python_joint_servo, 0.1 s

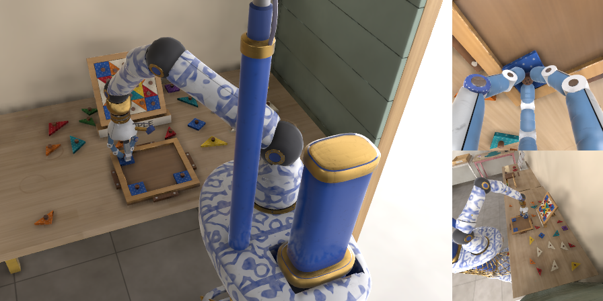R joints -49 55 -20 88 25 42 -103, 483 306 32, -1 0 -100, -52 85 0, 10, tips 0 -13 147, 11 6 147, -13 7 146. Torso joints 577. Base. Camera -702 492 1107, 68 -31 -67, -38 -92 4
arm.servo_j([-0.862, 0.959, -0.354, 1.531, 0.442, 0.741, -1.806])
arm.gripper.move(0.010)
arm.move_thumb(0.000, -0.013, 0.147)
arm.move_index(0.011, 0.006, 0.147)
arm.move_middle(-0.013, 0.007, 0.146)
torso.move(0.577)
base.move(0.000, 0.000, 0.000)

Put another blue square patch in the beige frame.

arm.servo_j([-0.862, 0.960, -0.353, 1.530, 0.442, 0.740, -1.806])
arm.gripper.move(0.015)
arm.move_thumb(0.000, -0.015, 0.147)
arm.move_index(0.014, 0.007, 0.147)
arm.move_middle(-0.015, 0.008, 0.146)
